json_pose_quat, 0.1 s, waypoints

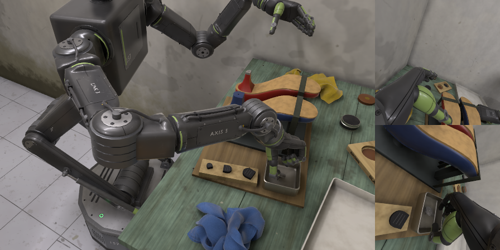R 592 -272 855, 28 -32 -91, 53 84 -14, 21, tips 17 22 107, 17 72 108, 6 43 74, -10 40 66, -21 39 60. L 577 120 1064, 18 -90 -40, -98 -14 -13, 96, tips 15 12 123, 21 -106 124, 4 -106 125, -13 -107 122, -28 -104 102. Base. Camera 455 -810 1474, -16 72 -68, 98 22 0
{"right": {"position": [0.592, -0.272, 0.855], "rotation": [0.181, 0.257, 0.942, -0.122], "gripper": 0.021, "thumb": [0.017, 0.022, 0.107], "index": [0.017, 0.072, 0.108], "middle": [0.006, 0.043, 0.074], "ring": [-0.010, 0.040, 0.066], "little": [-0.021, 0.039, 0.060]}, "left": {"position": [0.577, 0.120, 1.064], "rotation": [0.315, 0.608, -0.575, 0.447], "gripper": 0.096, "thumb": [0.015, 0.012, 0.123], "index": [0.021, -0.106, 0.124], "middle": [0.004, -0.106, 0.125], "ring": [-0.013, -0.107, 0.122], "little": [-0.028, -0.104, 0.102]}, "base": [0.000, 0.000, 0.000]}

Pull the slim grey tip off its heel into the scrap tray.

{"right": {"position": [0.591, -0.267, 0.895], "rotation": [0.180, 0.257, 0.942, -0.122], "gripper": 0.016, "thumb": [0.017, 0.025, 0.106], "index": [0.017, 0.068, 0.107], "middle": [0.006, 0.044, 0.073], "ring": [-0.010, 0.041, 0.066]}, "left": {"position": [0.576, 0.121, 1.064]}, "base": [0.000, -0.001, 0.001]}
